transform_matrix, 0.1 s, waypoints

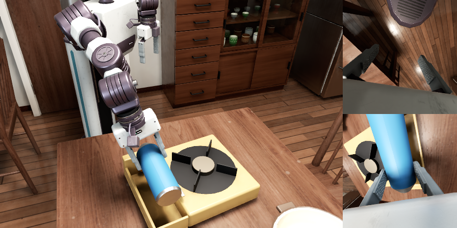R 615 -574 148, 30 9 -95, -63 -73 -27, 65. L 304 -60 191, 0 0 -100, 0 100 0, 104. Camera 917 -1046 697, -37 73 -58, 89 46 0
right matrix: 0.717 -0.630 0.298 0.615 -0.679 -0.729 0.092 -0.574 0.159 -0.268 -0.950 0.148; gripper: 0.065
left matrix: -1.000 -0.001 -0.002 0.304 -0.001 1.000 0.002 -0.060 0.002 0.002 -1.000 0.191; gripper: 0.104

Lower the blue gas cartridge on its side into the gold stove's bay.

right matrix: 0.734 -0.607 0.304 0.617 -0.659 -0.745 0.104 -0.573 0.163 -0.277 -0.947 0.149; gripper: 0.050
left matrix: -1.000 -0.001 -0.001 0.304 -0.001 1.000 0.001 -0.059 0.001 0.001 -1.000 0.192
